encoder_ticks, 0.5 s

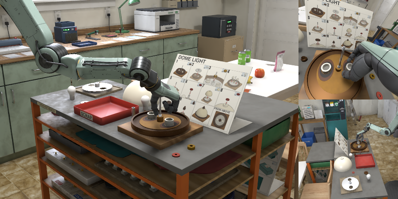R joints 32 22 70 36 -70 -30, 654 -189 104, 1 34 -94, 100 -2 0, 23, tips 20 27 148, 20 86 150, 8 52 89, -14 49 79. Torso joints 836. Base. Camera 147 -1456 606, 32 90 -31, 94 -33 -1
2415,2300,2843,2453,1256,1702,23,20,27,148,20,86,150,8,52,89,-14,49,79,836,0,0,2048

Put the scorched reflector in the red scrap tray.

2386,2280,2839,2450,1289,1707,22,20,27,148,20,85,150,8,52,89,-14,49,79,836,0,0,2048
